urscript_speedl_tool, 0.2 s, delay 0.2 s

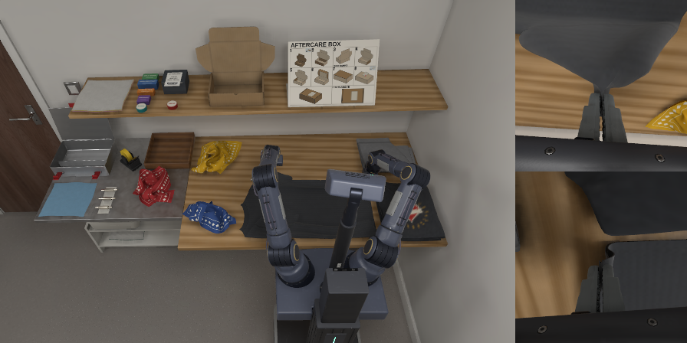R 537 1574 1285, 0 99 12, -1 12 -99, 3. L 27 1480 1332, 1 90 43, -100 0 2, 3. Base. Camera 2449, -2 75 66, 100 3 0

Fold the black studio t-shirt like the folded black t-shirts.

speedl(in_tool([-0.001, 0.066, -0.021, 0.19, 0.00, 0.00]), a=5) # right
rq_move(252) # right
speedl(in_tool([0.123, 0.003, -0.085, -0.02, -0.14, 0.01]), a=5) # left
rq_move(254) # left
set_base([0.000, 0.000, 0.00])
